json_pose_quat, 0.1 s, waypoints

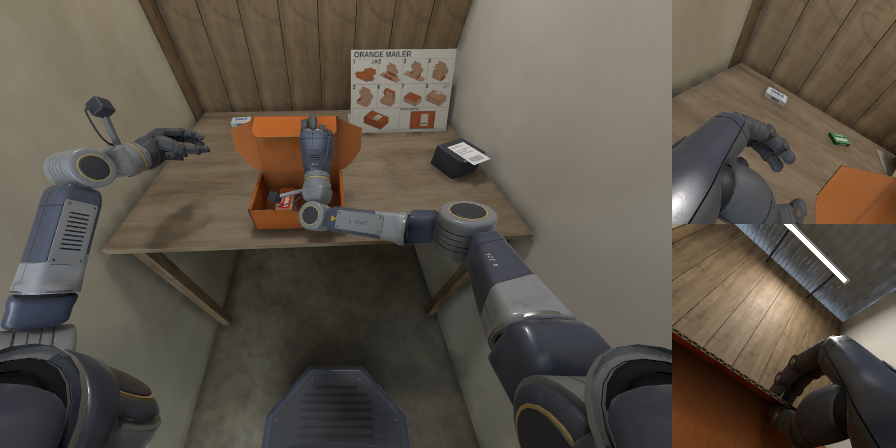R 670 64 212, 100 2 -4, 4 0 100, 1, tips 16 41 122, 24 58 125, 7 58 126, -10 41 57, -22 42 51. L 633 347 189, 54 -73 -42, -81 -59 0, 35, tips 15 -22 124, 24 -72 125, 6 -72 125, -10 -40 66, -21 -39 59. Base. Head 0 50. Camera 109 1 497, 64 0 -77, 0 -100 0
{"right": {"position": [0.670, 0.064, 0.212], "rotation": [0.485, 0.504, 0.516, 0.494], "gripper": 0.001, "thumb": [0.016, 0.041, 0.122], "index": [0.024, 0.058, 0.125], "middle": [0.007, 0.058, 0.126], "ring": [-0.010, 0.041, 0.057], "little": [-0.022, 0.042, 0.051]}, "left": {"position": [0.633, 0.347, 0.189], "rotation": [0.242, 0.752, -0.382, 0.480], "gripper": 0.035, "thumb": [0.015, -0.022, 0.124], "index": [0.024, -0.072, 0.125], "middle": [0.006, -0.072, 0.125], "ring": [-0.010, -0.040, 0.066], "little": [-0.021, -0.039, 0.059]}, "base": [0.000, 0.000, 0.000], "head": [0.001, 0.870]}

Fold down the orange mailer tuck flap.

{"right": {"position": [0.672, 0.065, 0.233], "rotation": [0.429, 0.553, 0.564, 0.439], "gripper": 0.007, "thumb": [0.016, 0.038, 0.122], "index": [0.024, 0.061, 0.124], "middle": [0.007, 0.061, 0.126], "ring": [-0.009, 0.041, 0.058], "little": [-0.021, 0.041, 0.051]}, "left": {"rotation": [0.243, 0.751, -0.383, 0.479], "index": [0.024, -0.072, 0.126], "middle": [0.006, -0.072, 0.126], "little": [-0.021, -0.040, 0.059]}, "head": [0.012, 0.864]}
